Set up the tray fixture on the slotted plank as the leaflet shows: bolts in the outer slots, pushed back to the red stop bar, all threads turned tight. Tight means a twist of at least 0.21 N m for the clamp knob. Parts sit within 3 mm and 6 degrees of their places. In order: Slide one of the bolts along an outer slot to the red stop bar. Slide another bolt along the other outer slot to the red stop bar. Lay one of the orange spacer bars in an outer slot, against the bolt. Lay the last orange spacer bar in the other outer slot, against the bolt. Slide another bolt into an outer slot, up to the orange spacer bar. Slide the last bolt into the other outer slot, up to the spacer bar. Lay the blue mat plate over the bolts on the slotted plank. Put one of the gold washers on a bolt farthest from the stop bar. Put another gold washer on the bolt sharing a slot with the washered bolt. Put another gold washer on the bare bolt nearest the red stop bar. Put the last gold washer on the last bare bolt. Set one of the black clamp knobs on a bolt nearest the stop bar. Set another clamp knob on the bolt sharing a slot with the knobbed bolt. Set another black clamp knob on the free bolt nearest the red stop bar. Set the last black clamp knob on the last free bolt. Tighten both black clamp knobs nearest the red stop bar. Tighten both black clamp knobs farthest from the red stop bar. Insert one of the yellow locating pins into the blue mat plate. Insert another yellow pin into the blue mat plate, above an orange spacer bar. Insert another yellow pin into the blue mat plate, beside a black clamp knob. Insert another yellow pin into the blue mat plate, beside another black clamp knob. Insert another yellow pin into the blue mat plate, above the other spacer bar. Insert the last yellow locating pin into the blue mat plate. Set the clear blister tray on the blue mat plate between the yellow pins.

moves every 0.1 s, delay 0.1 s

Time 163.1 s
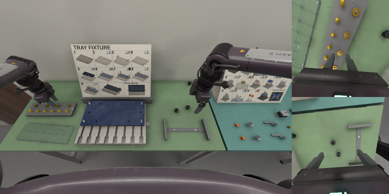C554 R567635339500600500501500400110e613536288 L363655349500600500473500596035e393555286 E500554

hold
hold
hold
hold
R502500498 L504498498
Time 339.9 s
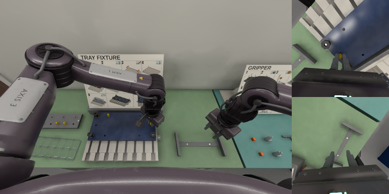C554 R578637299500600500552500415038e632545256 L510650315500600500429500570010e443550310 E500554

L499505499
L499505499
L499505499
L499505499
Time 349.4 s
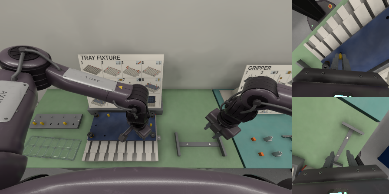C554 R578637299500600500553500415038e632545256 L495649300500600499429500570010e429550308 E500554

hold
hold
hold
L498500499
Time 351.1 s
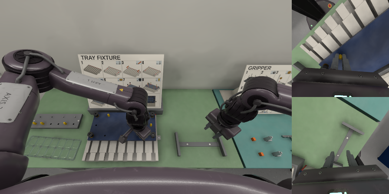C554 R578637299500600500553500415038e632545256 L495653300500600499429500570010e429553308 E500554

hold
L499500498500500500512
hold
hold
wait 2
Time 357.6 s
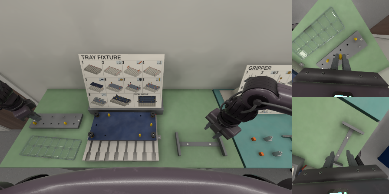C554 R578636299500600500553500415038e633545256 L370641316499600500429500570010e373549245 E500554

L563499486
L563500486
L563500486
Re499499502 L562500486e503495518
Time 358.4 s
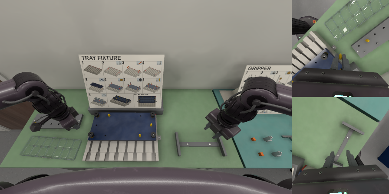C554 R578637299500600500553500415038e633545256 L424640305499600500429499570010e376547259 E500554

L558505487
L552510488e527501548
Re499499503 L535517491e523504535
L516521495
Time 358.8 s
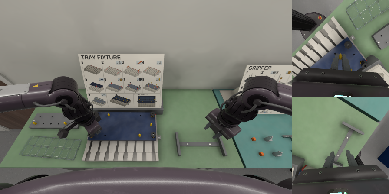C554 R578636299500600500553500415038e632545255 L448643300499600500429500570010e386546279 E500554

L505515497
hold
hold
L499499500
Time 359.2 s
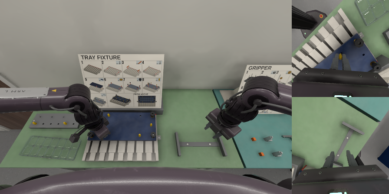C554 R578636299500600500553500415038e633545255 L451649299500600499429500570010e387549280 E500554

hold
L498501501
L497503501
L497505500
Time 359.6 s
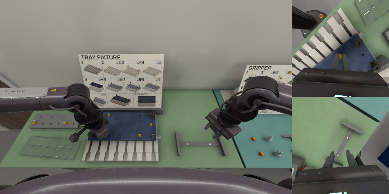C554 R578636299500600500553500415038e632545256 L450649300500600499429500570010e387549280 E500554

L498505500
L500505499
L500505499
L500507499
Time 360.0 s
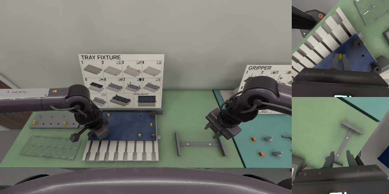C554 R578636299500600500553500415038e632545256 L450652301500600500429500570010e387550281 E500554

L499505499
L499503499
hold
hold
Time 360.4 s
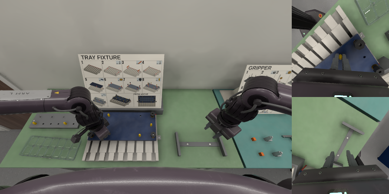C554 R578636299500600500553500415038e632545256 L450653300500600499429500570010e387551280 E500554

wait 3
L499500500
L498500500
hold
hold
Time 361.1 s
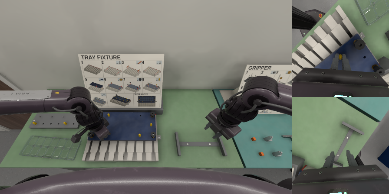C554 R578636299500600500553500415038e632545256 L450653300500600499429501570010e387551280 E500554

L498500500500500501512
hold
hold
hold
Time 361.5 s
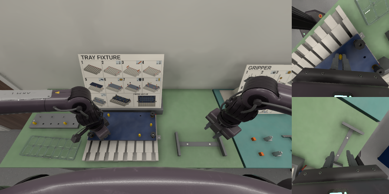C554 R578637299500600500553500415038e632545256 L450653300500600499429501570010e387551281 E500554

hold
L499500499
L499492499
L499477499
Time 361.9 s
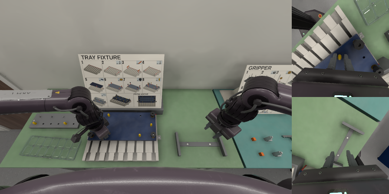C554 R578636299500600500553500415038e632545255 L450652300499600499429500570022e387551280 E500554

L488469501500500500504
L471473504
L455482507
L445492509e477498454
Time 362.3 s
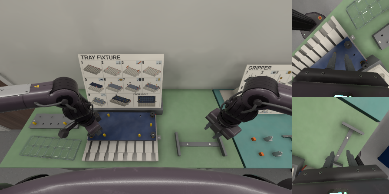C554 R578637299500600500553500415038e632545255 L438641303499600499429500570026e379547267 E500554

L442499510e482501458
L441500511500500500500e488504464
L441500510e492504469
L442500510e495503475
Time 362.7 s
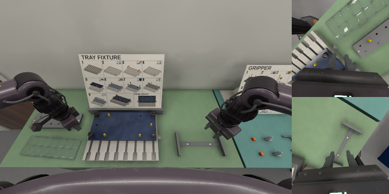C554 R578636299500600500553500415038e633545256 L409641308500600499429501570026e374548250 E500554

L442499510
L442499510
L442500510
L442499510
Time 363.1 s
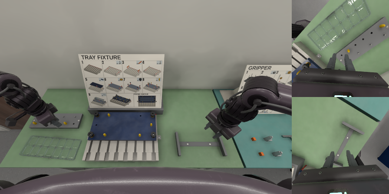C554 R578636299500600500553500415038e633545256 L386641312500600499429501570026e373549244 E500554

L442499510
L443499511
L443500511501500501500
L443503510
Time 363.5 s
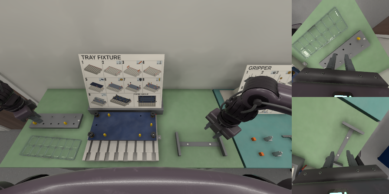C554 R578636299500600500553500415038e633545256 L360641317501600499429501570026e374549248 E500554

L451509509e508497529
L466519506e509499530
L480524505e507506526
L491527501
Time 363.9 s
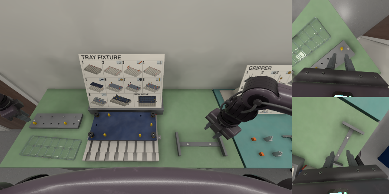C554 R578636299500600500553500415038e633545255 L343649319500600499429501570026e377550260 E500554

L498521500
L501509499
hold
hold
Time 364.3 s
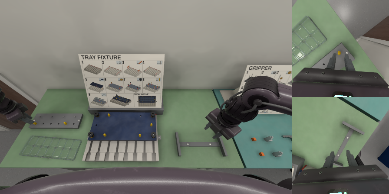C554 R578636299500600500553500415038e633545255 L342655320500600500429500570026e378552262 E500554

hold
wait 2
L502498499
hold
hold
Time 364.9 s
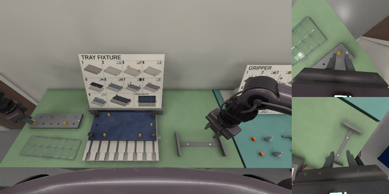C554 R578636299500600500553500415038e633545255 L343655320500600500429500570026e378552262 E500554

hold
L503510497
L503520496
L502518497
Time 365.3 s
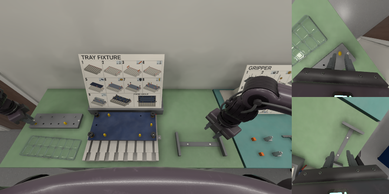C554 R578636299500600500553500415038e633545256 L343659319500600500429500570026e378553263 E500554

L501510498500500500474
L501503499
L501500499
hold
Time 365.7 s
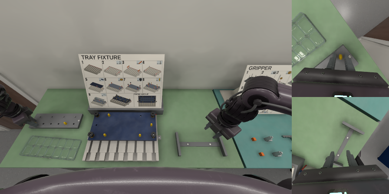C554 R578636299500600500553500415038e633545255 L343662319500600499429500570026e379555264 E500554

hold
hold
hold
hold
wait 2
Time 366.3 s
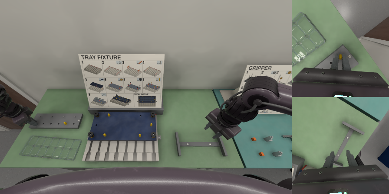C554 R578636299500600500553500415038e633545256 L343662319500600499429500570010e379555264 E500554

L501483499
L502467499
L504459498
L510459497
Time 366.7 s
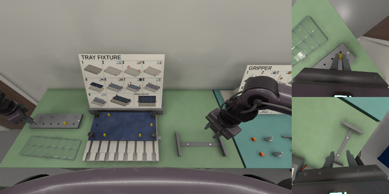C554 R578636299500600500553500415038e633545255 L344651319500600500429500570010e376550259 E500554

L526467497
L542477497
L553488496
L559496495
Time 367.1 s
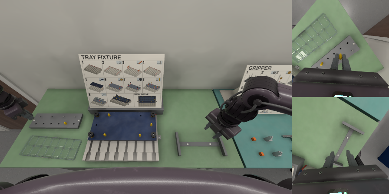C554 R578636299500600500553500415038e633545256 L360640318499600500429500570010e374549249 E500554

L561499495
L561499495
L561500495e501496506
L561499495e503495512
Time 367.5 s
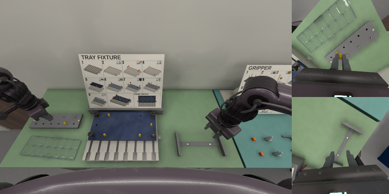C554 R578637299500600500553500415038e633545256 L387641317499600500429500570010e374549248 E500554

Re499499501 L561499495e504495518
L560500495
L560499496
L560500495
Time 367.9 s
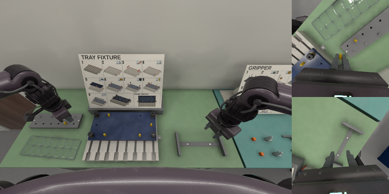C554 R578636299500600500553500415038e633545256 L413640315499600500429500570010e376547258 E500554

L557505495
L550511496e517497537
L533518497
L516521498
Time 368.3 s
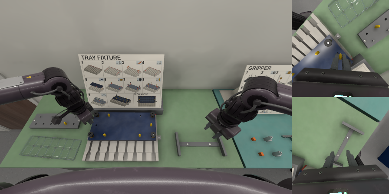C554 R578637299500600500553500415038e632545256 L434646314499600499429500570010e382547272 E500554

L504515498
hold
hold
L500499499
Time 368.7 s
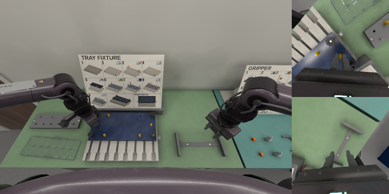C554 R578637299500600500553500415038e633545256 L436650314500600499429500570010e383548274 E500554

hold
hold
hold
L498500499
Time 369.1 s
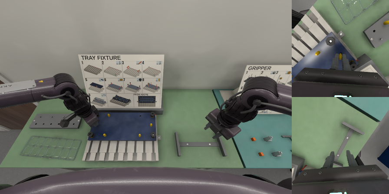C554 R578637299500600500553500415038e632545256 L436649314500600499429500570010e383548274 E500554

hold
hold
hold
L500500500
L500502500
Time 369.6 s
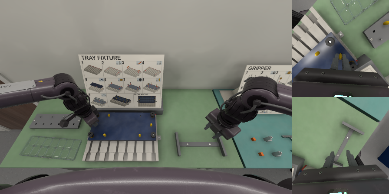C554 R578637299500600500553500415038e632545256 L435650314500600499429500570010e383548274 E500554

L500504500
L500504499
L500504499
L500505499
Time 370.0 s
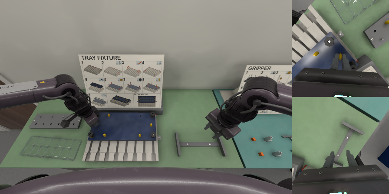C554 R578637299500600500553500415038e632545256 L435652314500600499429500570010e383549274 E500554

L500505499
L500504499
L500503499
hold
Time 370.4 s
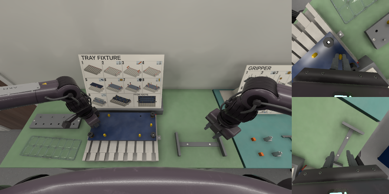C554 R578637299500600500553500415038e632545256 L435654314500600499429500570010e383550275 E500554

L500500499
hold
hold
L500500499500500500512
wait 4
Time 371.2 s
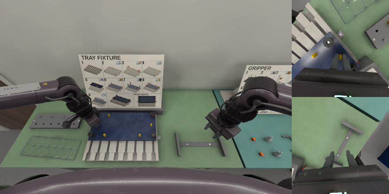C554 R578637299500600500553500415038e632545256 L435654314500600499429500570022e384550275 E500554

hold
L500494499
L499481499
L493472500500500500503
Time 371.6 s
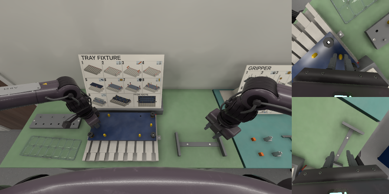C554 R578637299500600500553500415038e632545256 L435652314500600499429500570022e383549274 E500554

L480472501
L465478503
L453488504
L447496505
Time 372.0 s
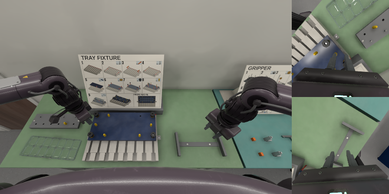C554 R578637299500600500553500415038e632545256 L421641316500600499429500570025e377547263 E500554

L445500506
L445501506
L448504505501500500500
L455510504
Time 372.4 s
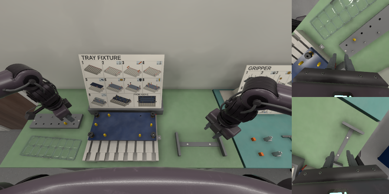C554 R578637299500600500553500415038e633545256 L400642318500600499429501570025e375549253 E500554

L467519502
Re499499501 L480525502e502500509
Re500503501 L492526501
L498519500
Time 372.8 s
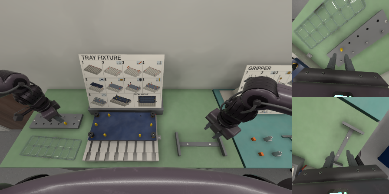C554 R578636299500600500553500415038e633545256 L387650320501600500429501570025e375549255 E500554

L500510498
hold
hold
hold
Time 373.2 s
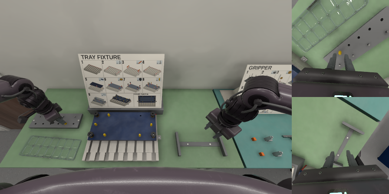C554 R578636299500600500553500415038e633545255 L387654320500600500429500570025e375549255 E500554

hold
L502511499
L502522498
L501519498
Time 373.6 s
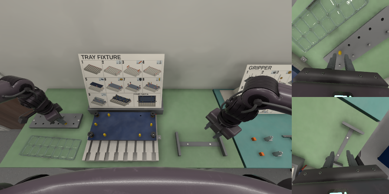C554 R578636299500600500553500415038e633545256 L387658320500600500429500570025e376550257 E500554

L501510499500500500475
L500504499
hold
hold
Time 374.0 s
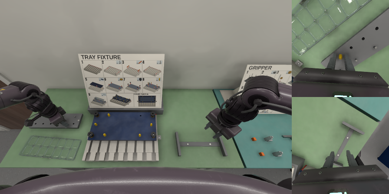C554 R578636299500600500553500415038e633545255 L387662319500600500429500570025e376551259 E500554

hold
hold
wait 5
L501499498
hold
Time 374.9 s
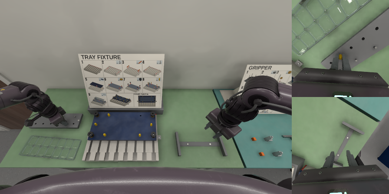C554 R578636299500600500553500415038e633545256 L387662319500600500429500570010e376551259 E500554

hold
L501483499500499500500
L501466499500497500500
L504458499500496500500
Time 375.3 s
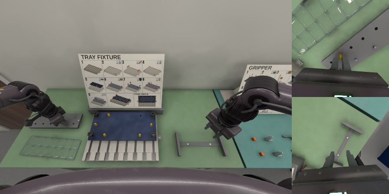C554 R578636299500600500553500415038e633545255 L387657319500600500428500569010e375550255 E500554

L510459499500496500500
L526468501500496500500
L543478503e506492516
L555488505499499500500e509491528
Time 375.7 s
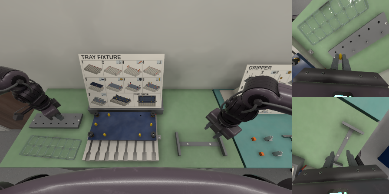C554 R578636299500600500553500415038e633545256 L396642320500600500424500565010e375547255 E500554

L560496505e511493532
L562500503500499500500
L562499503
L562499503
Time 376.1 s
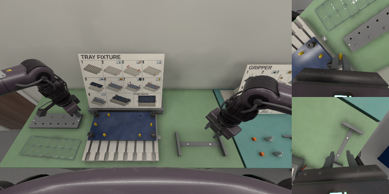C554 R578636299500600500553500415038e633545255 L422640322499600500423500564010e381545270 E500554

L562499503500499499500
L561499504e532498542
L561499504e537497541
L561500504500499500500e540500539
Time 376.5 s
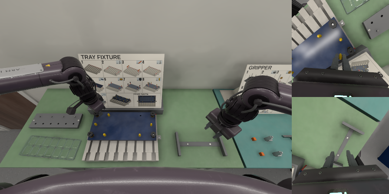C554 R578636299500600500553500415038e632545256 L449640325500600500422500563010e395545289 E500554

L561500504e544504536
L561499503500499499500e549496532
L559500503e554493528
L556504504501499500500e552500523
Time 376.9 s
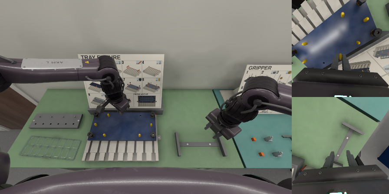C554 R578636299500600500553500415038e632545255 L476640327500600499421500562010e416543303 E500554

L550511503501498500500e546510517
L532518501500492499500e531515510
Re499499503 L514521500500487499500e516517504
L503514499501490499500
